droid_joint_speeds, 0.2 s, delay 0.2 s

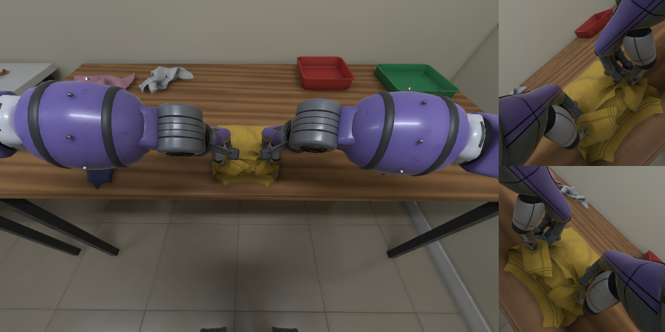R joints 108 41 -91 118 42 -68 66, 514 -57 43, 0 0 -100, 95 32 0, 0, tips 19 48 120, 22 63 126, 4 55 123, -13 53 122. L joints 119 41 -104 120 42 -67 80, 509 69 42, 0 0 -100, -98 20 0, 0, tips 16 -46 121, 22 -61 126, 4 -59 125, -13 -54 122. Torso joints 343. Base. Head 0 52. Camera 185 0 436, 62 0 -78, 0 -100 0

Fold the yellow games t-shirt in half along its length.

[0.06, 0.02, 0.04, 0.03, 0.08, -0.04, -0.03, 1.00, 0.000, 0.000, 0.000, 0.000, 0.000, 0.000, 0.000, 0.000, 0.000, 0.000, 0.000, 0.000, 0.06, 0.01, 0.04, 0.03, 0.09, -0.04, -0.04, 1.00, 0.000, 0.000, 0.000, 0.000, 0.000, 0.000, 0.000, 0.000, 0.000, 0.000, 0.000, 0.000, 0.000, 0.000, 0.000, 0.00, 0.00, 0.00]
